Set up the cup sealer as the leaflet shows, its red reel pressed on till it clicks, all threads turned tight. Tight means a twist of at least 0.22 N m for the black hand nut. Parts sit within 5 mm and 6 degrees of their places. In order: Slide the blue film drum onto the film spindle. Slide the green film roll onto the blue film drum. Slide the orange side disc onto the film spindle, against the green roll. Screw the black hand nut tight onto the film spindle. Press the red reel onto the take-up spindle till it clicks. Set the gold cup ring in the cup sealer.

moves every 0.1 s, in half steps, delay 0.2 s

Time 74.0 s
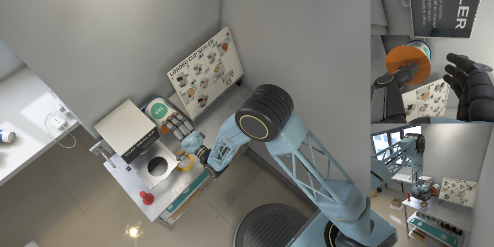C563 R470752375430500572500400501065t500454676i530542678m500542678r470542678e545638326

R491576497t500492501e470572525
R461564467t500489502
R443528446t500489502
R437498438t500494501
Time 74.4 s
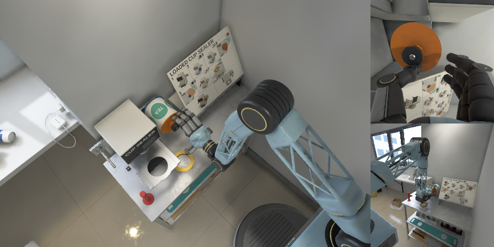C563 R478761384431501573499400500055t500463674i530542678m500542678r470542678e545646333

R478508473t500501500
R522540514t500504500
R532546529t500505500
R516522514t500505500
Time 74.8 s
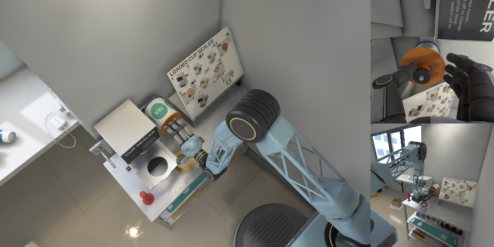C563 R469764374431500572499400500068t500450676i530542678m500542678r470542678e539650330

hold
hold
hold
hold
